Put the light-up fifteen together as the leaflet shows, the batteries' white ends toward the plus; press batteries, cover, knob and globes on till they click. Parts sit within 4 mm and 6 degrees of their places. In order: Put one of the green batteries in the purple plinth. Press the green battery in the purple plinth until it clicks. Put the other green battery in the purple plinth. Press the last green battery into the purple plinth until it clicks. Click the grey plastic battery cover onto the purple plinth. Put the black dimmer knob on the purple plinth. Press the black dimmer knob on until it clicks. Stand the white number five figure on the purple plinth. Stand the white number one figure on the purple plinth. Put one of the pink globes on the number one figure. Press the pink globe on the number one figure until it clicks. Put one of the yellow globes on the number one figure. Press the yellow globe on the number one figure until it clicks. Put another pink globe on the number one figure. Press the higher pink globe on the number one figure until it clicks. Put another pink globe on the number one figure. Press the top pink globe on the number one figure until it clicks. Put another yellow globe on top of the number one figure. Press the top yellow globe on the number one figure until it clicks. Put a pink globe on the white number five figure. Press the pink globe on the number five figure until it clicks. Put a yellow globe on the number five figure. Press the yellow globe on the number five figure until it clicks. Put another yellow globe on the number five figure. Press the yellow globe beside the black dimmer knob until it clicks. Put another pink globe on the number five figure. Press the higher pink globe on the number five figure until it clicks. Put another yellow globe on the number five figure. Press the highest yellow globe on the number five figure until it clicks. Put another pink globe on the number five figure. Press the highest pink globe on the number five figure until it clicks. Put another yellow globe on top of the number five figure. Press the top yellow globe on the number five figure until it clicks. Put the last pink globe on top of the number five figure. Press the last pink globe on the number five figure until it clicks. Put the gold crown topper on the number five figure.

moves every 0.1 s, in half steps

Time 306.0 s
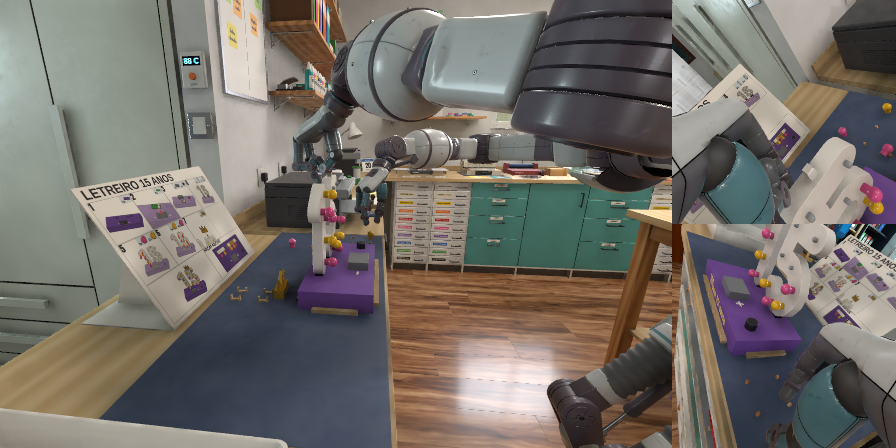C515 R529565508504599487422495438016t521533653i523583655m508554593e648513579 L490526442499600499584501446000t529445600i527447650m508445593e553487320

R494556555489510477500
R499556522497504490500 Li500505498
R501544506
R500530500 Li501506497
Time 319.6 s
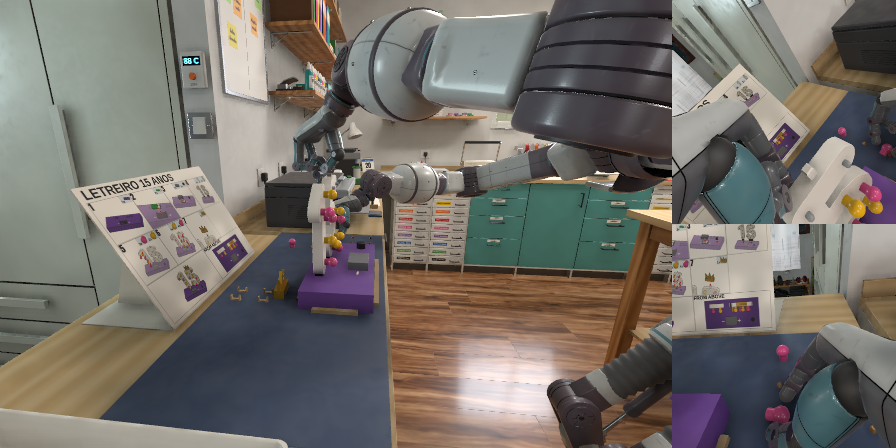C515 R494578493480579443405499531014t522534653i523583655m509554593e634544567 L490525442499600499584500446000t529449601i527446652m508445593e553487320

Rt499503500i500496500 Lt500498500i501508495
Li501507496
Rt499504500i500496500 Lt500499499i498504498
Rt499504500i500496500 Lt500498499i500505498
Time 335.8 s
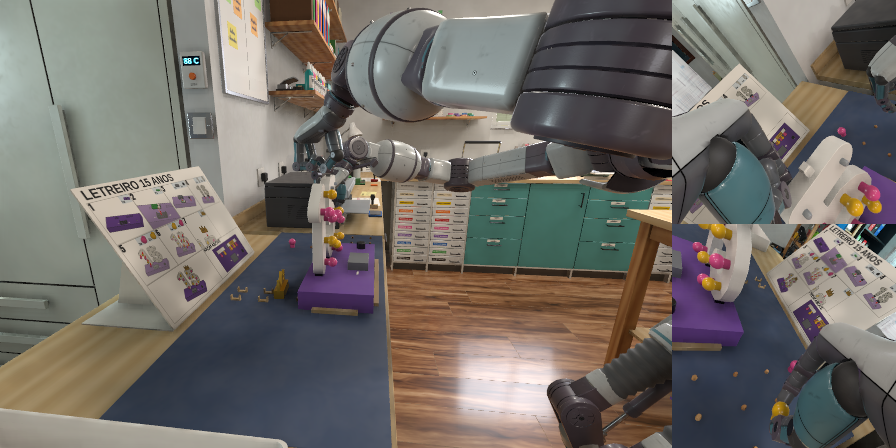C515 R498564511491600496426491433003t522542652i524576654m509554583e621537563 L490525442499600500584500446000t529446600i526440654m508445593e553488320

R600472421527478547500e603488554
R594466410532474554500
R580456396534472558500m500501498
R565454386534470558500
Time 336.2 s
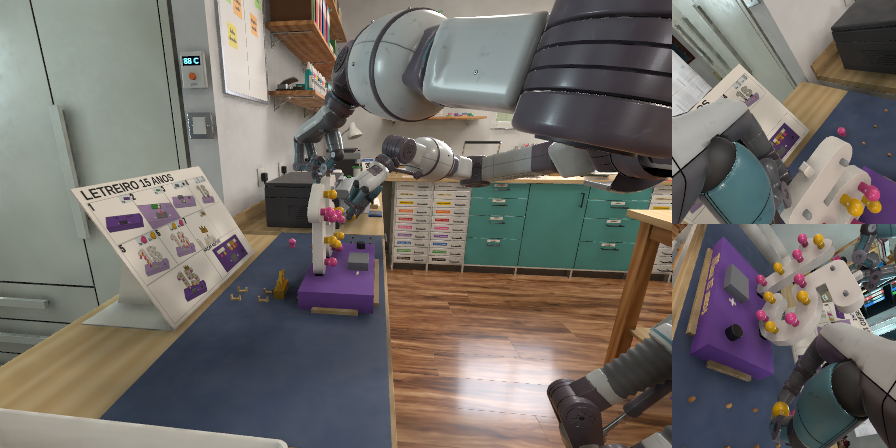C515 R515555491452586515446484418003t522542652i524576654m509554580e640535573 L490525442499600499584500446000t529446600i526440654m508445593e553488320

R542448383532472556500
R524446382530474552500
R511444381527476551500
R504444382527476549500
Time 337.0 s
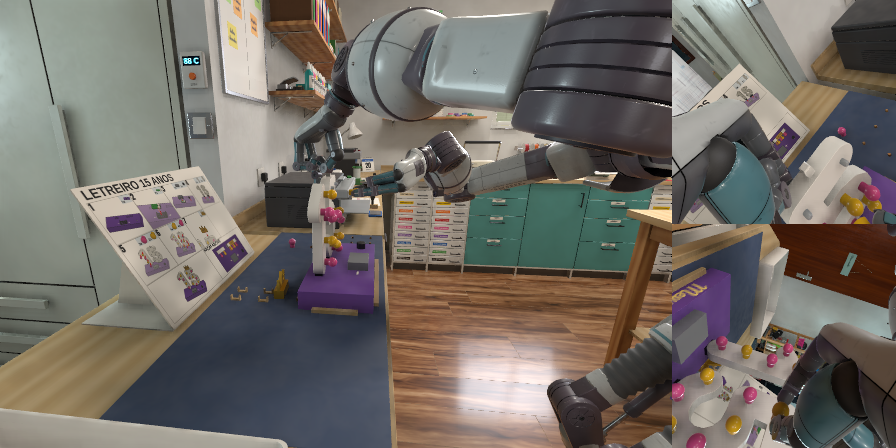C515 R513530443405526515484499401003t522542652i524576654m509555579e618547558 L490525442499600499584500446000t529446600i526440654m508445593e553487321

R459478453511490519500
R468494486503496508500
R482500503
R495500505
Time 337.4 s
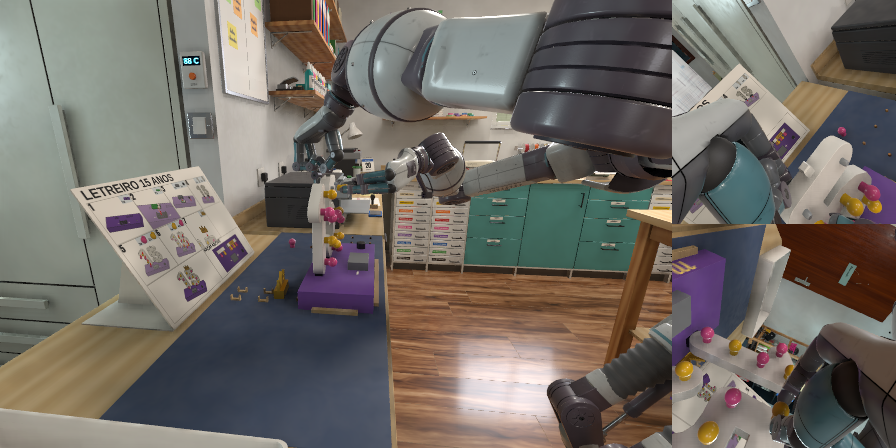C515 R507528439403520513487501401003t522542652i524576654m509555579e612548553 L490525442499600499584500446000t529446600i526440654m508445593e553487320

Rt502512496m500501499
hold
R498502500500498500500
R499502504500490500500
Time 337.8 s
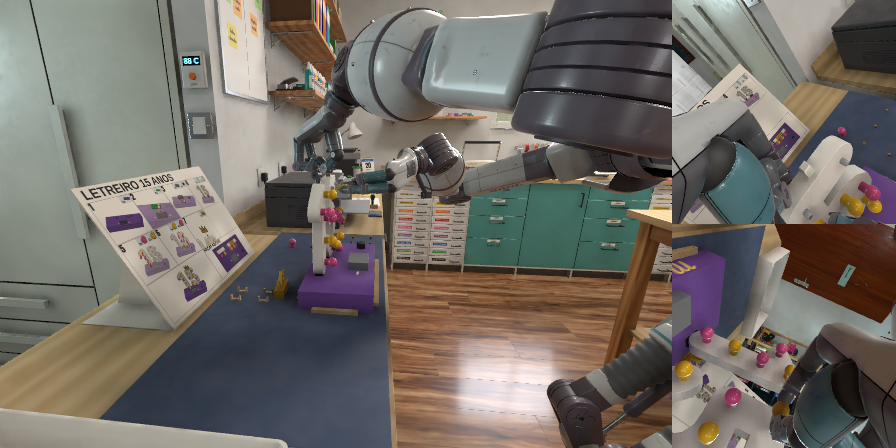C515 R507528439403520512488501401004t522542652i524576654m509556578e613548554 L490525442499600499584500446000t529446600i526440654m508445593e553487320

R499502508500480498500
R497500510500476498500
R497500510500474498500
R497502510500474498500
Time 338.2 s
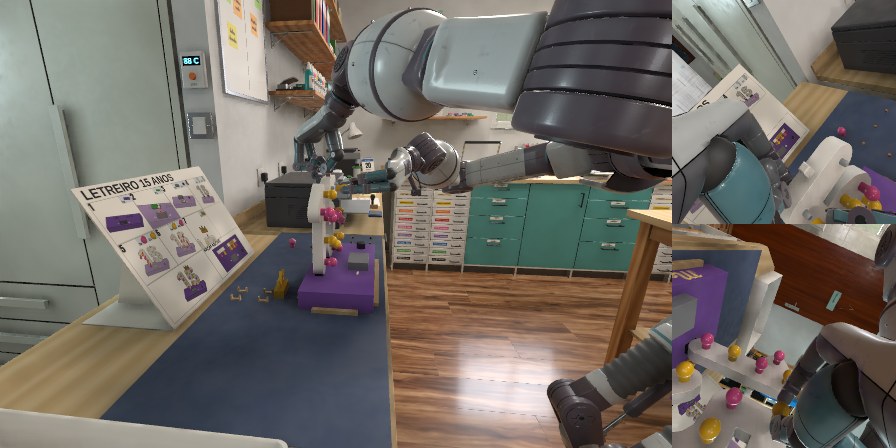C515 R506528441402520495505501400004t522542652i524576654m509556578e617539560 L490525442499600499584500446000t529446600i526440654m508445593e553488320

R497502510500476498500
R497500507500484500500
hold
hold
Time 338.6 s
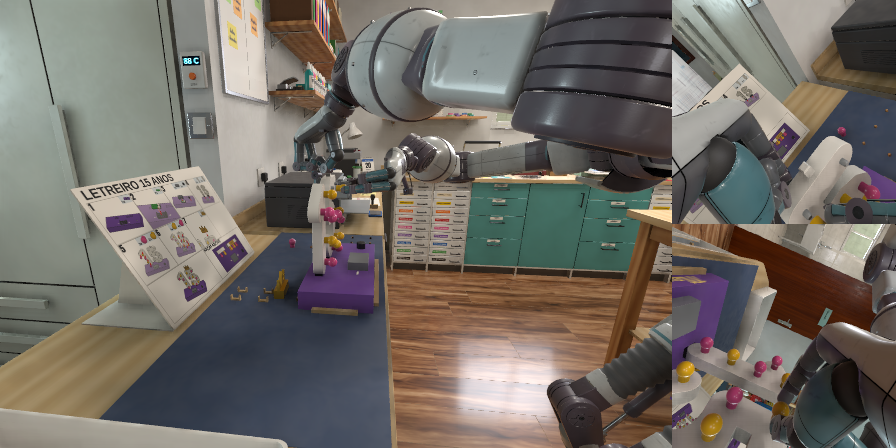C515 R506528441403520486514501401004t522542652i524576654m509556578e620530565 L490525442499600499584500446000t529446600i526440654m508445593e553487320

R500500500500500498500
hold
R498500502
R496500501
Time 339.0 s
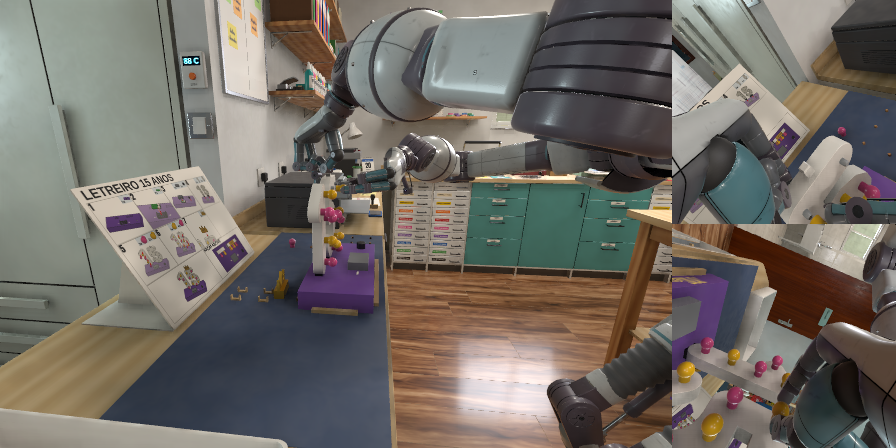C515 R506528442403521486514501401004t522542652i524576654m509556578e620530565 L490525442499600499584500446000t529446600i526440654m508445593e553487320

R490498501
R486498502
R488500502
hold
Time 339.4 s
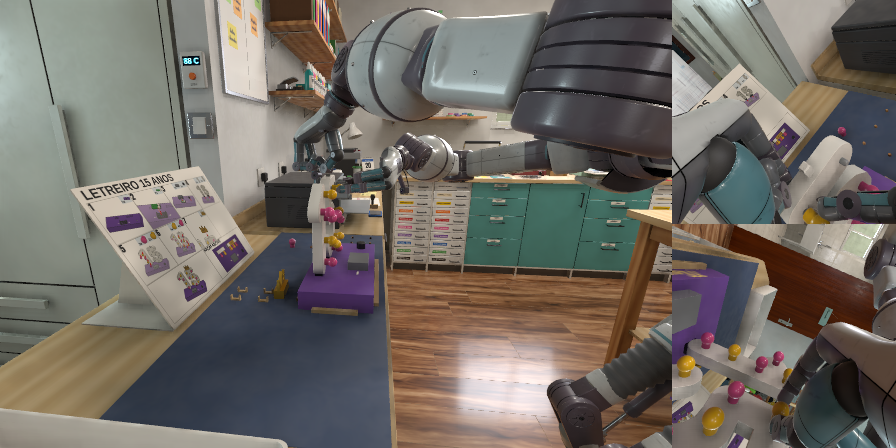C515 R504527442403521486514500401004t522542652i524576654m509556578e619529564 L490525442499600499584500446000t529446600i526440654m508445593e553487320

hold
Rt503511497
Rt502509498i501490497
Rt500503499i500497499
Rt499500500i500501500
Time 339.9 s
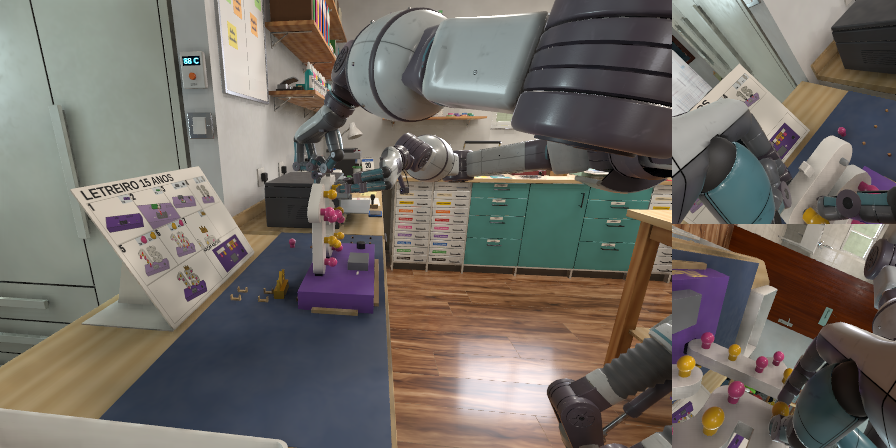C515 R504527442403521486514501401004t522541652i524576654m509556578e619529564 L490525442499600499584500446000t529446600i526440654m508445593e553487320

Rt499500500
Rt500499500
Rt500499500i500501500
Rt500498500i500502500
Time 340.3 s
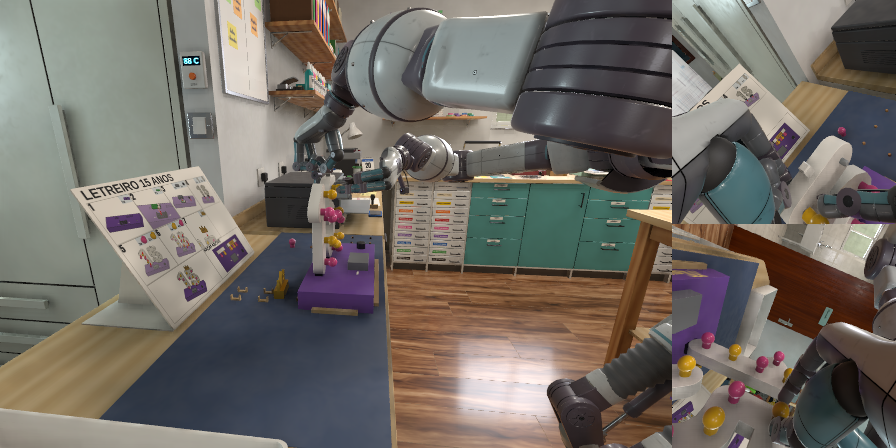C515 R503528442403521486514501401007t521540653i524578655m509556578e619529564 L490525442499600499584500446000t529446600i526440654m508445593e553487320

Rt501498500
Rm500500501
Rt500497500m500499506
R504500497t499497500i499501500m500499507
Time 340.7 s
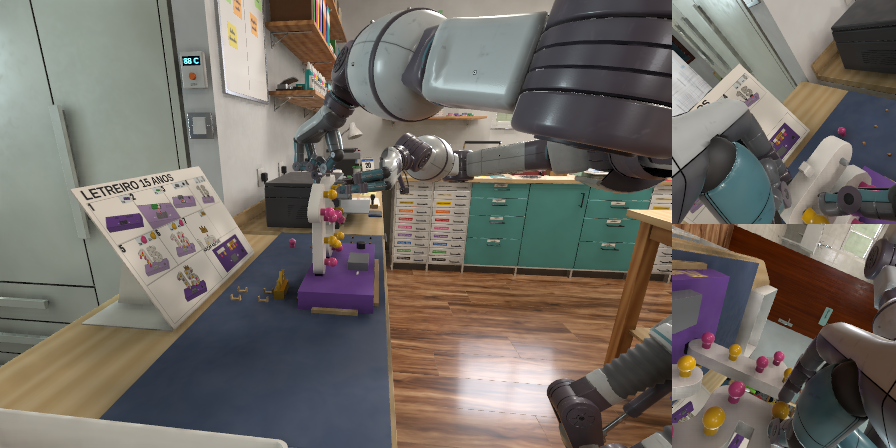C515 R503528442403521486514501401010t522538653i524580655m509555580e619529564 L490525442499600499584500446000t529446600i526440654m508445593e553487320

R527500490500504500500m500500507
R546502481500508500500t499498500i499501500m499500508
R535502463500522502500i500501500m499502505
R511502452500536502500m500500503
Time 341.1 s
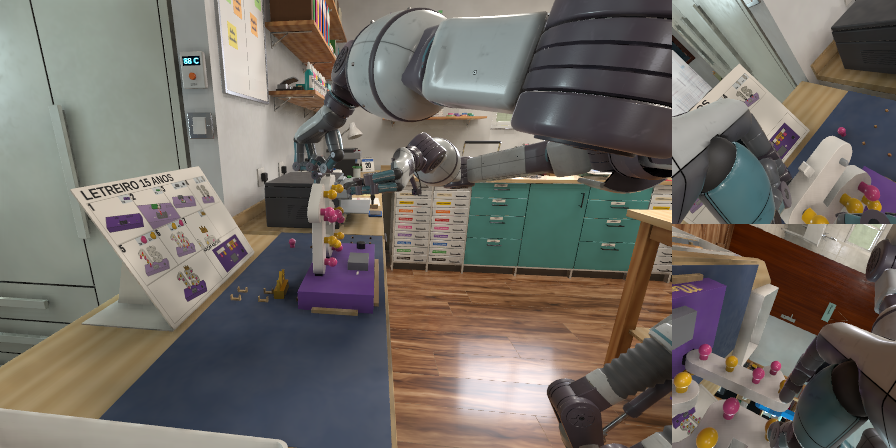C515 R510528438402521493507501400013t521535653i523581655m508555589e618538561 L490525442499600499584500446000t529446600i526440654m508445593e553487320

R497502462498530500500m500500502
hold
R500498500m500500502
Rm500500502
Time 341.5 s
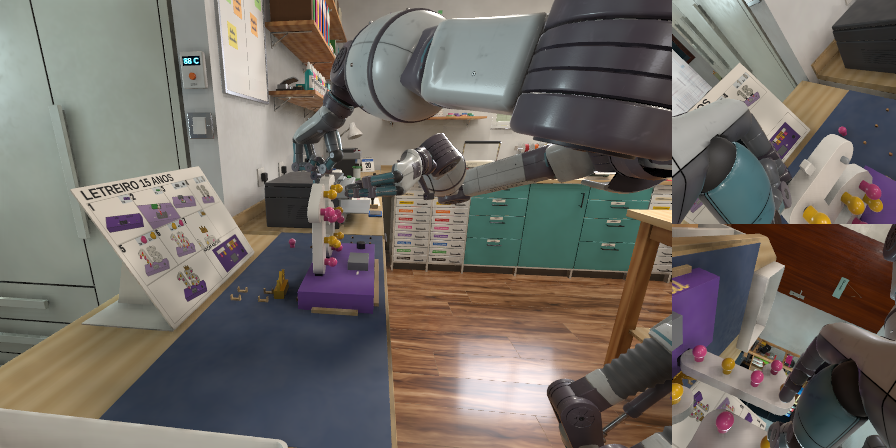C515 R509528434402521506494500400014t521535653i523582655m509555591e612548553 L490526442499600500584500446000t529446600i526440654m508445593e553488320

Rm500499502
hold
R497502496
hold
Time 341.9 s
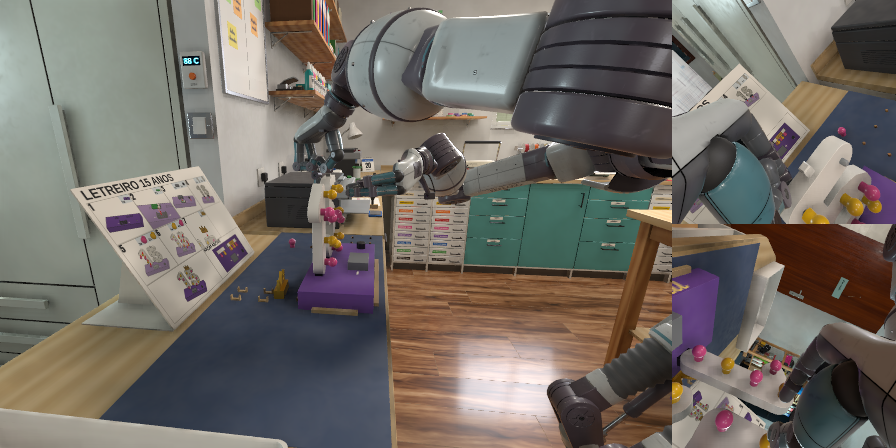C515 R510528434402521506494500400013t521535653i523582655m509554593e611548553 L490525442499600499584500446000t529446600i526440654m508445593e553487320

R500500498
hold
hold
hold
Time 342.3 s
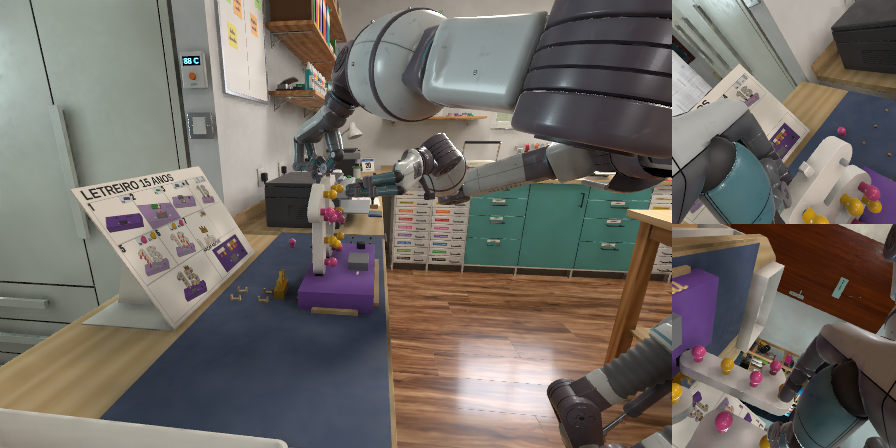C515 R510528434402521506494500400013t521535653i523582655m509554593e611548552 L490525442499600499584500446000t529446600i526440654m508445593e553487320

R494500501
R486500504
R482500505500502500500
R480500503
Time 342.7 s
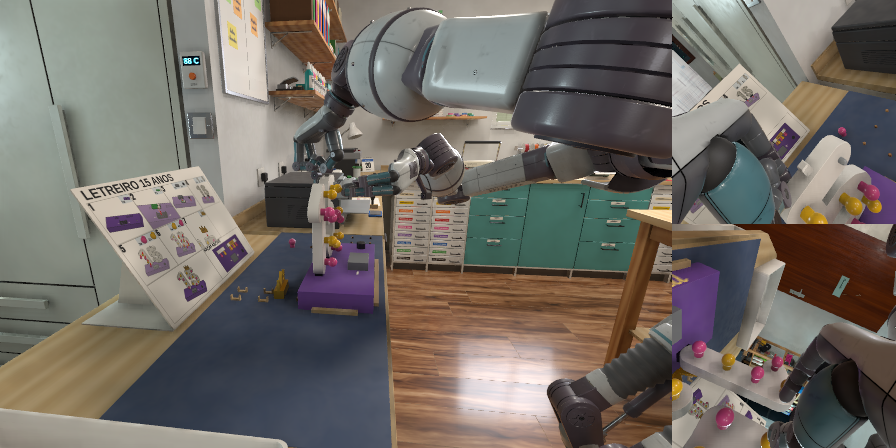C515 R507528434402521507493500400013t521535652i523582655m509554593e611548552 L490525442499600499584500446000t529446600i526439654m508445593e553487320

R478500503t501499501 Li500499500
R476500503 Li500502500
R478502505
R478502505t499497501 Li501506498
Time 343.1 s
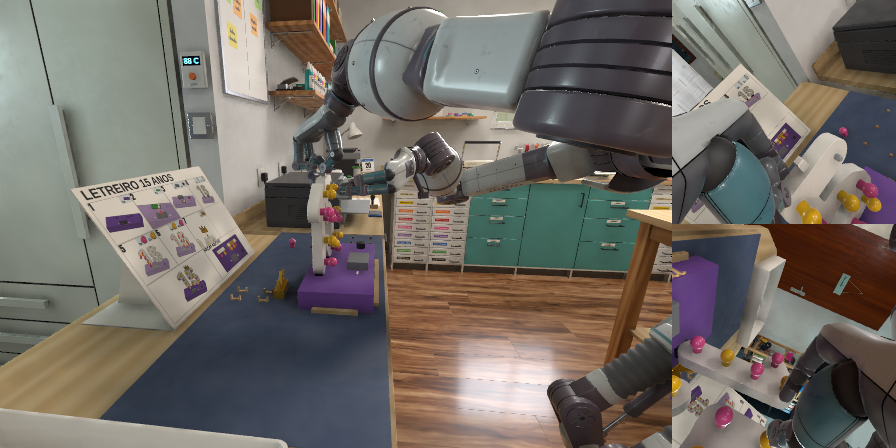C515 R505528434402521507493500400011t523537653i523582655m509554593e609547551 L490525442499600499584501446000t530445600i524432656m508445593e553487320

R480504505t499496501 Li501509497
R484506504 Li502512496
R498506502t498495501 Li502514496
R514506500 Li503515495
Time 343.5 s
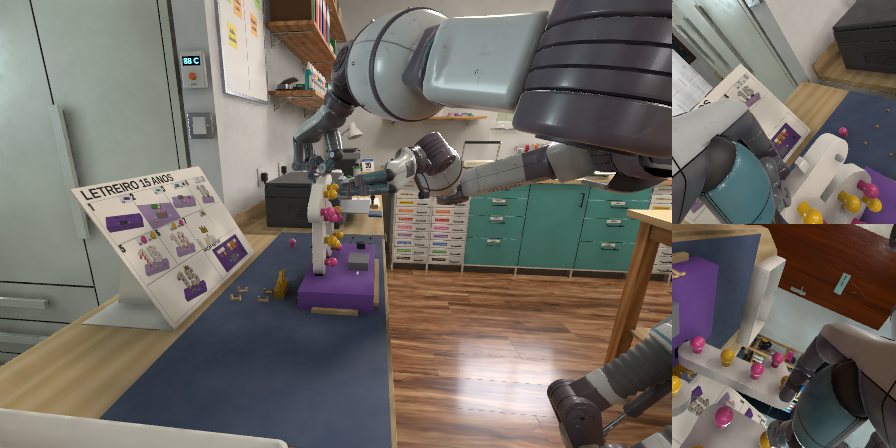C515 R506528434402521508492500400012t522535653i523582655m509554593e609548551 L490525442499600499584501446000t530445600i525436655m508445593e553488320

R524506501t498494502 Li502514495
R528504498 Li501509497
R518500499 Li501508497
R508498499t501502499 Li501505498
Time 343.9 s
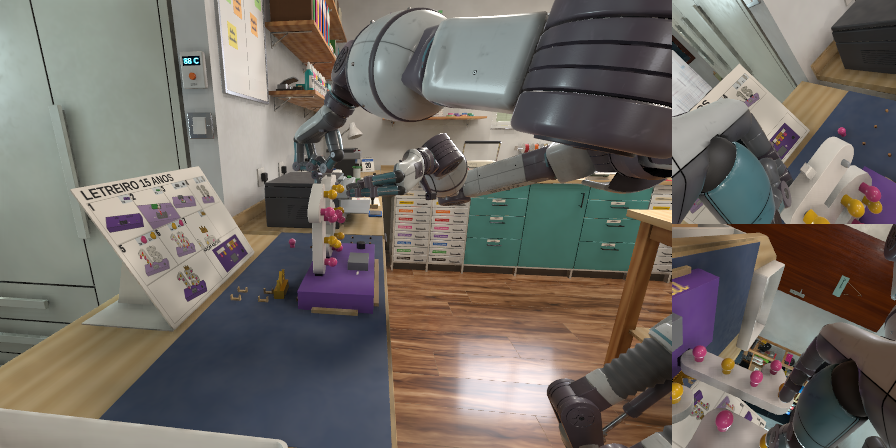C515 R510528434402521507493500400017t520530655i523582655m509554593e611549552 L490525442499600499584500446000t529446600i526443653m508445593e553487320

R502500500t501503499 Li500503499
Rt501503499 Li500502499
hold
Li500499500
Rt500501500 Li500498501
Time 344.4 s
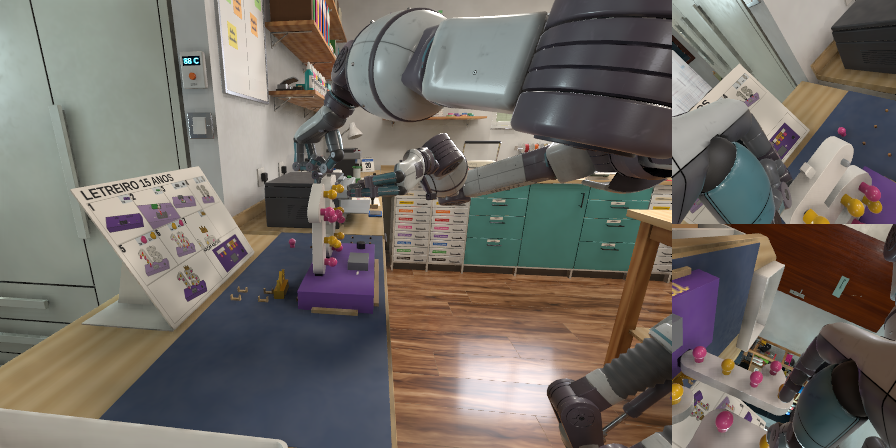C515 R510528434402521507493500400014t521533653i523582655m509554593e612549552 L490525442499600499584500446000t529446600i526442653m508445593e553487320

R502498502
hold
hold
hold
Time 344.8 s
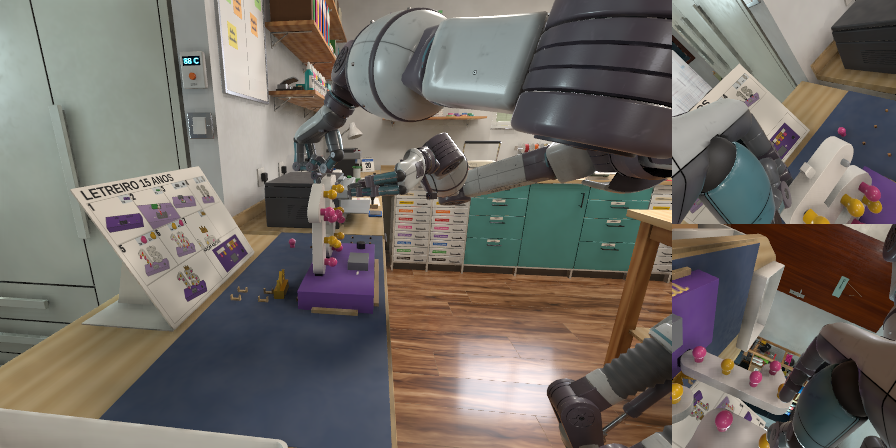C515 R511528434402521507493500400014t521534653i523582655m509554593e612548553 L490525442499600499584500446000t529446600i526440654m508445593e553487320

R492502499
R484502500
R480500501
R480500501
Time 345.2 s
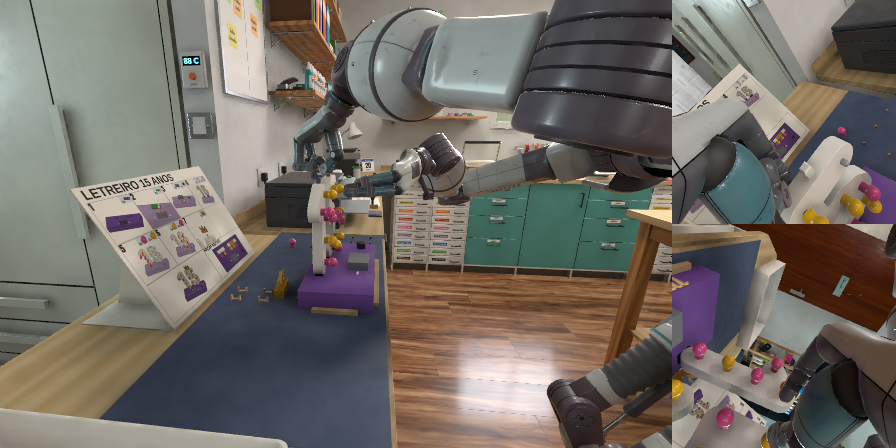C515 R509528434402521507493500400014t521534653i523582655m509554593e611548552 L490525442499600499584500446000t529446600i526440654m508445593e553487320

R482500503
R482500505
R478500503t501500500 Li500504499
R476502503 Li500506498
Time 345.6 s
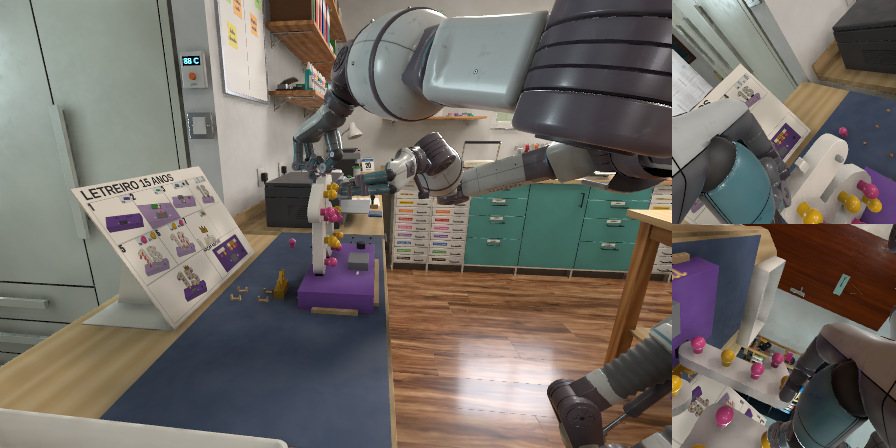C515 R505528434402521507493500400013t521535653i523582655m509554593e610548551 L490525442499600499584501446000t530445600i525435655m508445593e553487320

R476504503
R478506503 Li501507498
R480506503t500499500 Li501509497
R484506504 Li502511497
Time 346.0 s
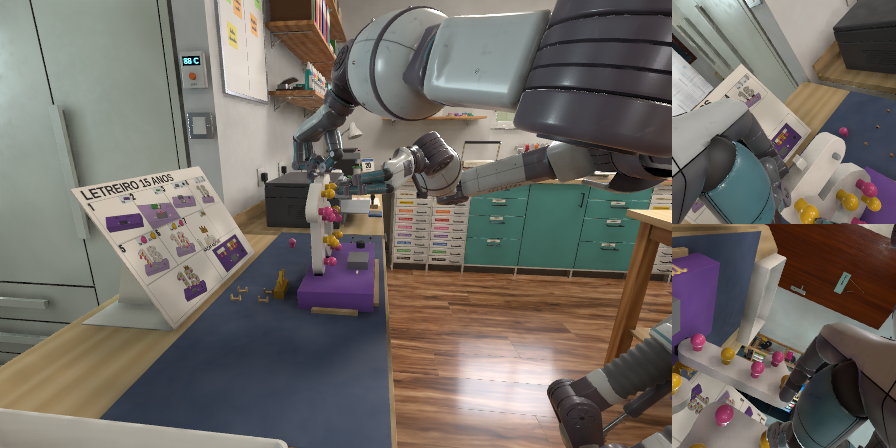C515 R504527435402520508492500400013t522534653i523582655m509554593e609548551 L490525442499600499584501446000t530445600i524430656m508445593e553487320

R500506502 Li502513496
R518508497e510494511 Li502515496
R528506496e514498514 Li502513496
R532504497t500499501 Li502512496
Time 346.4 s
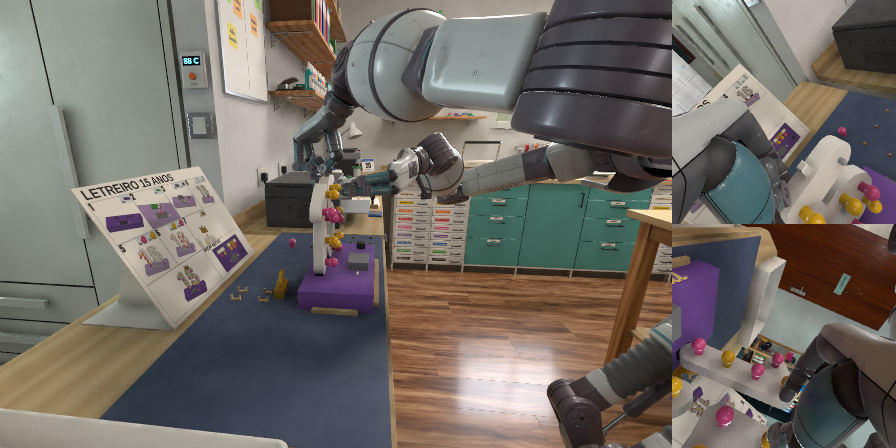C515 R508528434402521507492500400014t521534653i523582655m509554593e610547552 L490526442499600499584500446000t530445600i526441653m508445593e553488320

R522502499500498500500 Li501506498
R510500499t500501500 Li500501500
Li500498501
Li500498501
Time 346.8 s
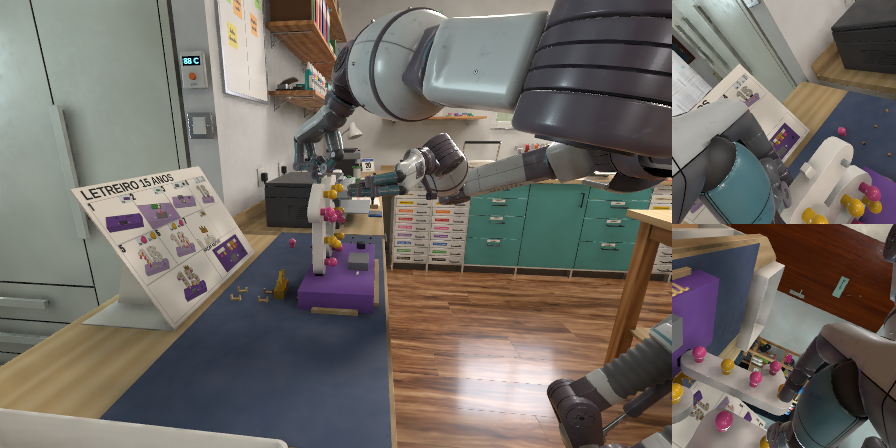C515 R511528434402521507493500400014t522534653i523582655m509554593e612548553 L490525442499600499584500446000t529446600i526442653m508445593e553487320

hold
hold
R513506522497502494500t500498500i500501500
R525514549494506487500
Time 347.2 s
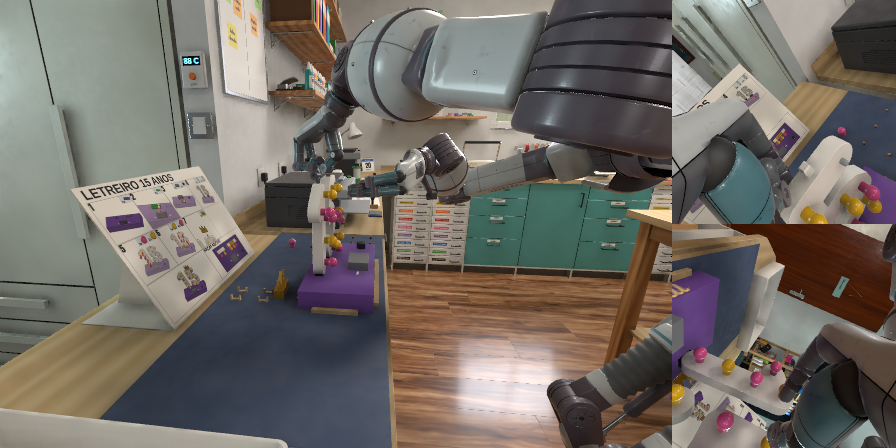C515 R512529435403522507493500400013t522534653i523582655m509554593e613547554 L490525442499600499584500446000t530445600i526440654m508445593e553487320

R534524584486512474500
R533532606479518463500
R517540617473524449500
R494542614467530440500i499501500
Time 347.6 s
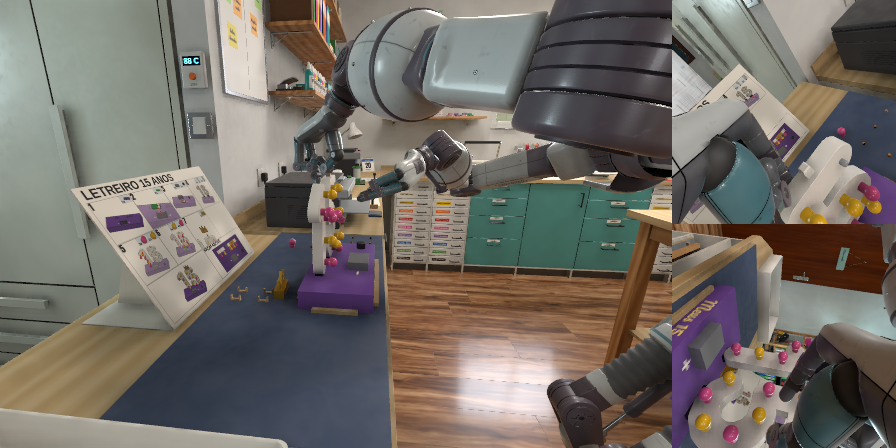C515 R518536456413548513479489403016t522533653i523583655m509554593e628542566 L490525442499600499584501446000t530445600i526440654m508445593e553488320

R469544609464532434500
R450546602464532432500
R429546595464532434500e471480492
R411548587467530436500
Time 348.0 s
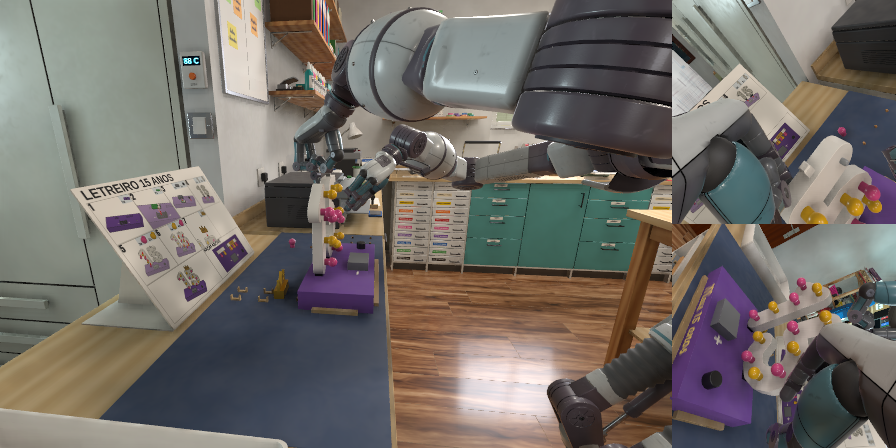C515 R510548478449585511450481415016t522533653i523583655m509554593e629536568 L490525442499600499584500446000t530445600i526440654m508445593e553488320

R398546577467528438500
R390546568470528442500
R386542550475524451500
R384538537480522458500
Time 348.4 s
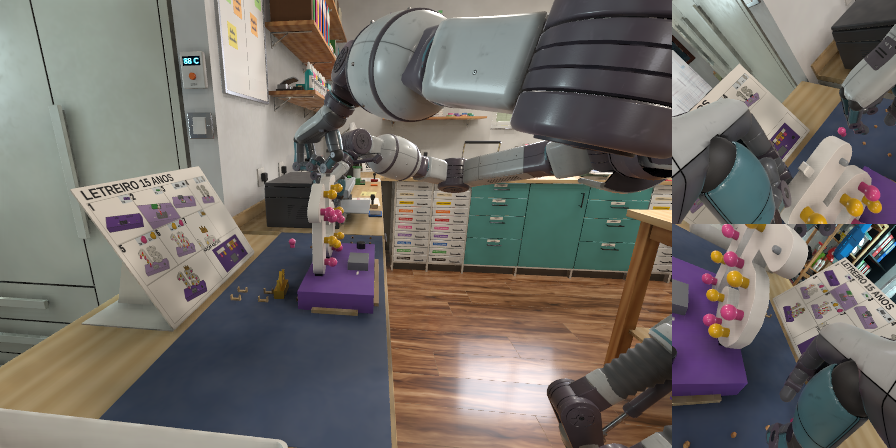C515 R490558492490599494429489431016t522533653i523583655m509554593e611537557 L490525442499600499584500446000t530445600i526440654m508445593e553487320

R383536519483518466500e395488414
R385538502488514475500e396480406
R410548493494510485500
R451560493499506494500
